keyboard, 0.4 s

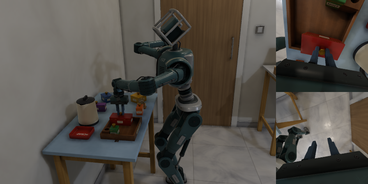R 243 555 2148, 0 100 0, 28 0 96, 37. L -155 660 1337, 0 100 1, -98 0 19, 21. Base. Camera 745, -2 36 93, 100 6 0

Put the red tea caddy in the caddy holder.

L> z17
